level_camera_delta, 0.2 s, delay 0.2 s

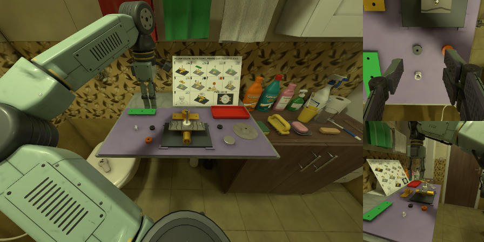R -117 247 421, 0 100 1, -1 1 -100, 52. Base. Camera 439, 0 65 76, 100 0 0

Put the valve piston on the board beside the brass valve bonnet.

R596499484500500499500 B500500500
